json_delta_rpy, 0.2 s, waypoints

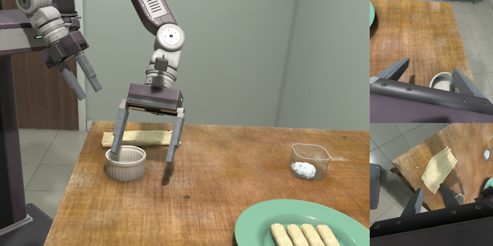R 324 110 124, 50 24 -83, 75 35 56, 44. L 610 34 75, 28 -55 -79, -89 -46 0, 109. Camera 1138 -479 442, -59 72 -37, 75 65 7

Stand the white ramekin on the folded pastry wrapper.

{"right": {"position": {"x": -0.4, "y": 1.0, "z": 0.5}, "rotation": {"roll": -0.2, "pitch": 0.0, "yaw": -0.1}}, "left": {"position": {"x": -31.5, "y": 16.1, "z": 5.1}, "rotation": {"roll": -0.2, "pitch": 0.5, "yaw": 0.1}}}
